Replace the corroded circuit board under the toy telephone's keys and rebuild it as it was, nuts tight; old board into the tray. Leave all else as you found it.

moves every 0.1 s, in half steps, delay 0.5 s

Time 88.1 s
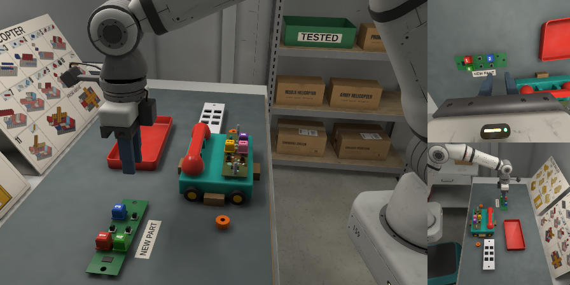C529 R473585383499600500510500599026e561499386

R602500588500500500500
R602502586
R589512574500498498500
R555536549
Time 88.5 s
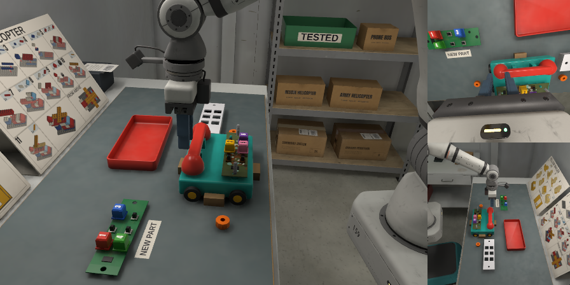C529 R492585399500600500509500600026e575493391

R523552523
R507552508
R504538502502500500500
R502520500
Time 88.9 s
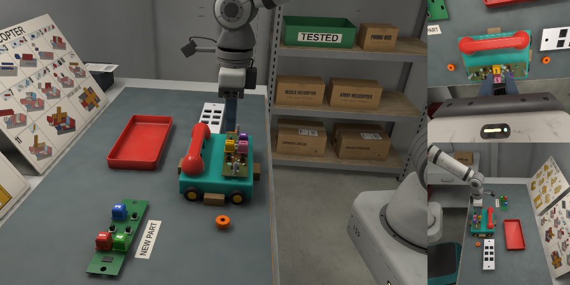C529 R514585417499600500509501600026e592488393

hold
hold
R498500500500500500486
hold
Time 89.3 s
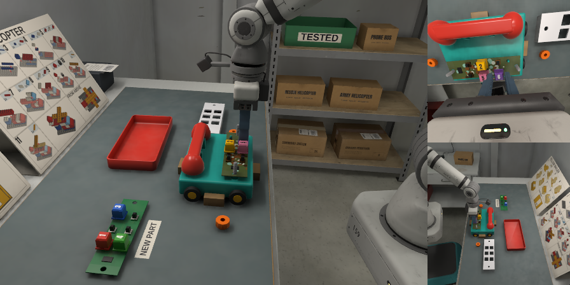C529 R519595422500600500508500600026e593488394

hold
hold
hold
R502498500
R504498500500500500492
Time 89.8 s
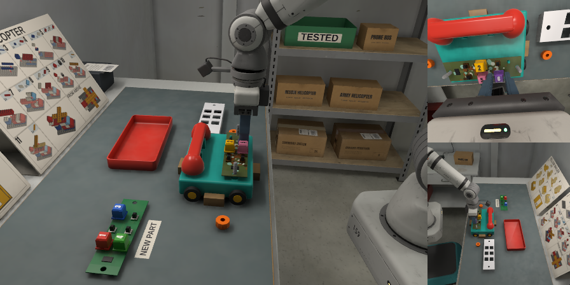C529 R519596422500600500508500600026e592488395

R504496500
R502494500
R500490500
R500488500
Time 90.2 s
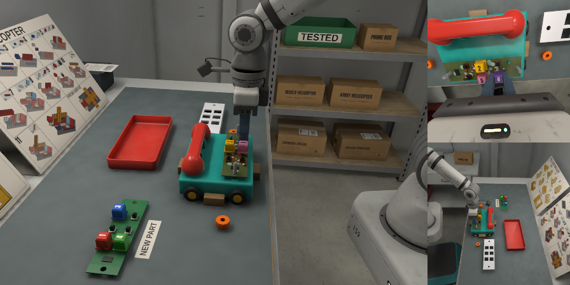C529 R519596422500600500508500600018e592488395

R500486500
R500484500
R502488500
hold
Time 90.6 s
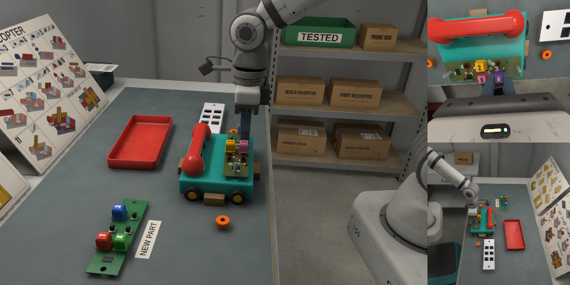C529 R519595422500600500508500600018e593488394

hold
R496478498
R489458491
R462458464
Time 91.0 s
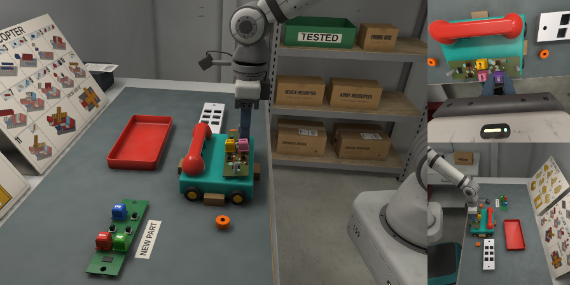C529 R519592422500600500508500600018e594488394

R434474436
R415490419
R410498416
R410502414498502500500
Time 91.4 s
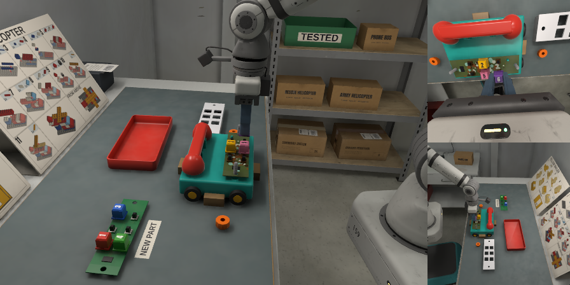C529 R518588421500600500508500600018e596487393

R410502412
R408502412
R410502414
R410508414
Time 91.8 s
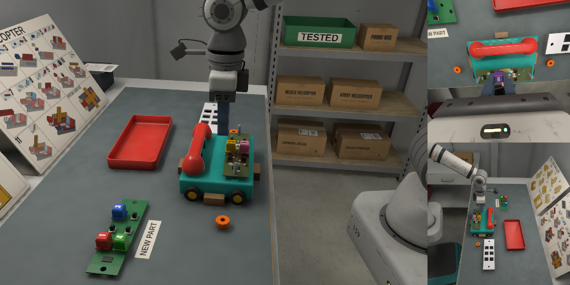C529 R505584408500600501508499600018e589488392

R414518417500502502500
R432548434
R453576455
R477576479
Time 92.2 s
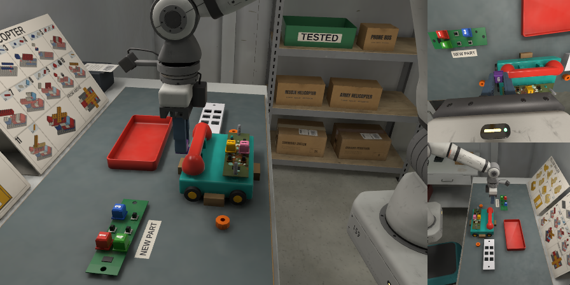C529 R486584390501600500509500600018e574493389

R494558494
R502530500
hold
hold
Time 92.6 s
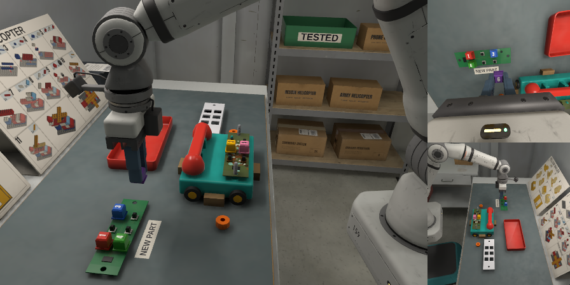C529 R469594373500600501510499599018e554503382

hold
hold
hold
R500510502
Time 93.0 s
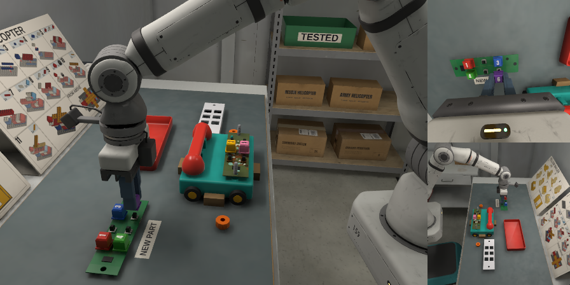C529 R468602372500600500510500599018e551505382

R500524502
R500530502
R500530500
R500528500
R500528500
R500524500
R500520500
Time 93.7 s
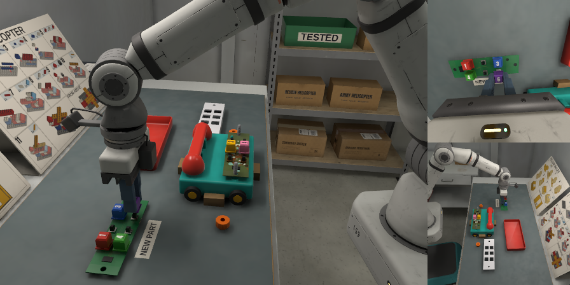C529 R468605373500600500510500599018e550506382

R500512500
R500504500
R500502500
hold
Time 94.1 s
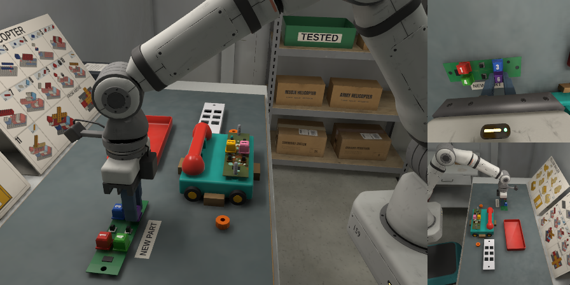C529 R467608373499600500510500599018e549507381

hold
R500502500500500500510
R500502500500500500508
hold
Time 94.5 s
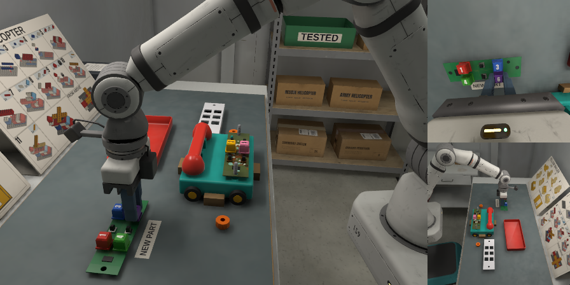C529 R467608373500600500510500599018e549507382

hold
R500484500
R500460500
R504428504
R513400511
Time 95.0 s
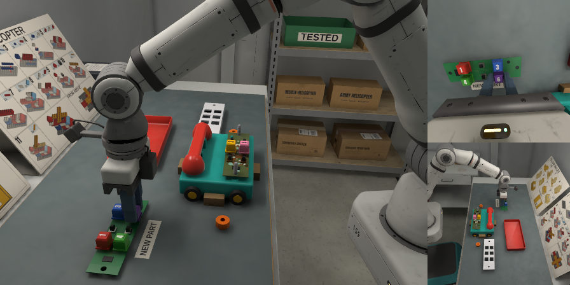C529 R467608373500600500510500599028e549507381

R534402532
R564432560
R587466581
R596486588500498500500
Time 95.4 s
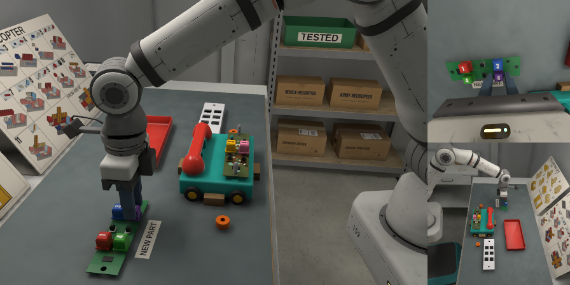C529 R467605373500600500510500599026e550506382

R596496590
R596500592
R596502592
R598502590
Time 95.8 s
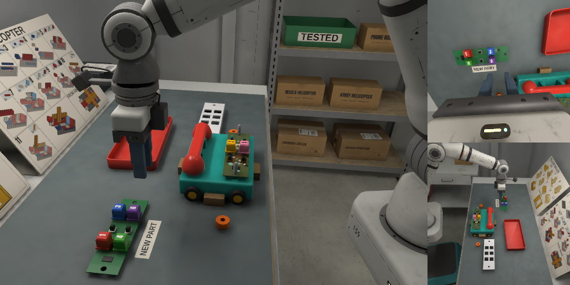C529 R477586382500600500510500599026e567496387

R579516571
R545540541
R517554517
R504550506500498498500
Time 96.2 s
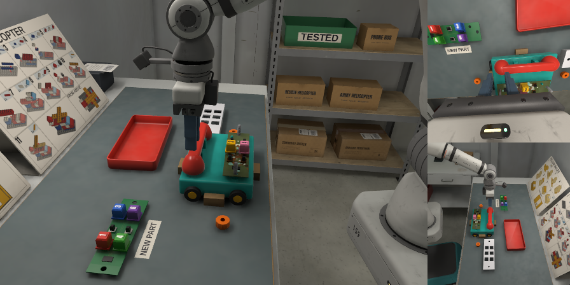C529 R498585401499600500509500600026e584490392

R502534502
R500516500
hold
hold
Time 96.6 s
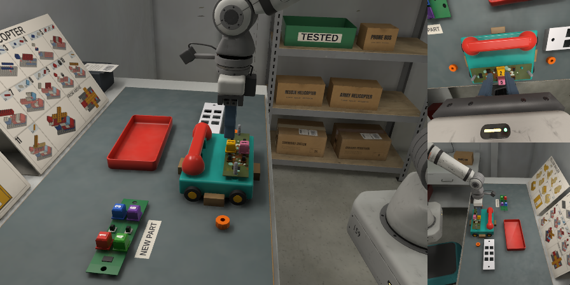C529 R511589413499600500509500600026e591488393

R500500500500500500486
hold
hold
hold
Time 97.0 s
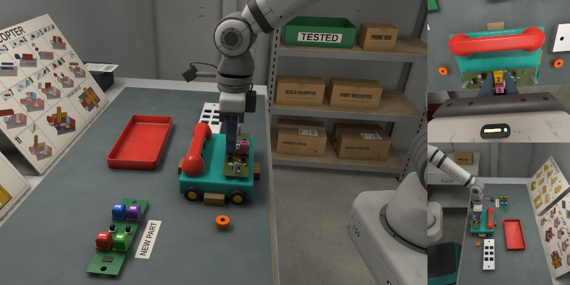C529 R512597413500600500509500600026e587489394

hold
R498498500500500500492
R496498500
R496496500
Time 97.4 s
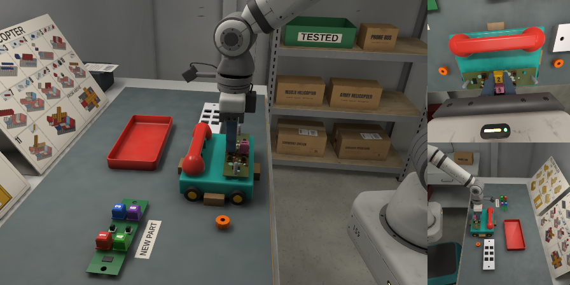C529 R512597413500600500509500600019e587489394

R498494500
R500490500
R500486500
R500484500
R500484500
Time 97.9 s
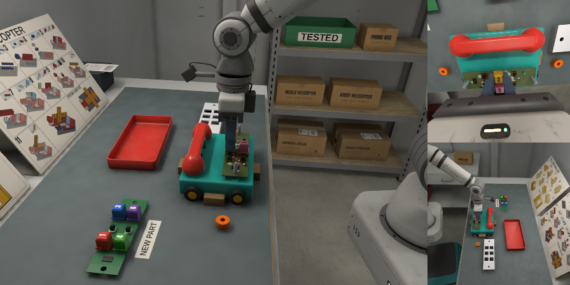C529 R511596413500600500509500600018e587489394

hold
hold
hold
R498478498
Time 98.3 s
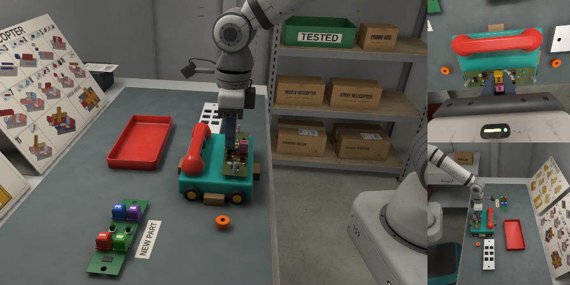C529 R511594413500600500509500600018e588489394

R489456491
R464458464
R434474436
R415490419
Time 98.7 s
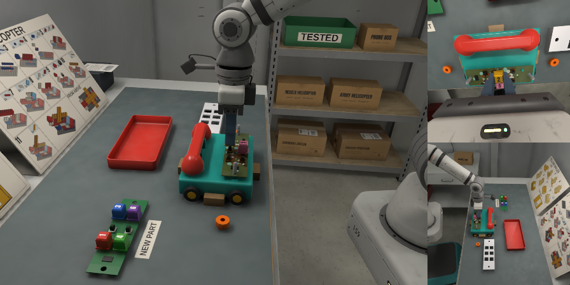C529 R511593413500600500509500600018e589489393

R410496416500502500500
R410500414
R410502412
R410502412
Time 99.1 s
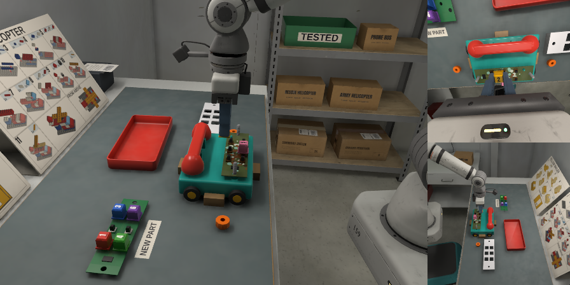C529 R506585408500600500509500600018e590488393

R410502414
R410508416
R415518419
R432550436
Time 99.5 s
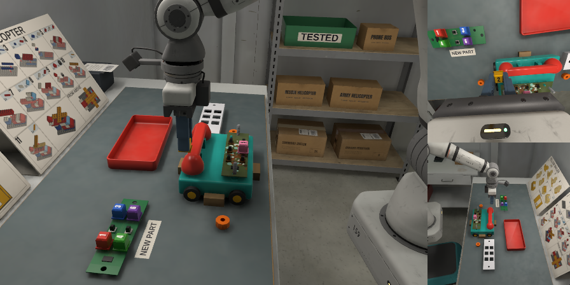C529 R487584390501600500510500600018e575493389

R455578457
R479578479
R494556494
R500528500
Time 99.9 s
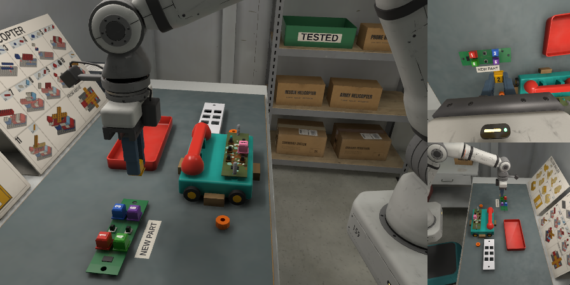C529 R468585372501600500510500600018e558501383

R502510502
hold
hold
hold
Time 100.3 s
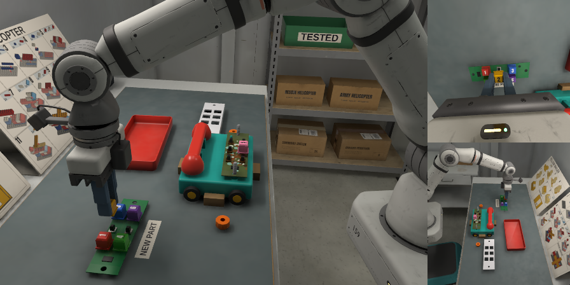C529 R460599364500600500509500600018e546510378

hold
R500512500500502500500
R500524500
R500530500
R500526500
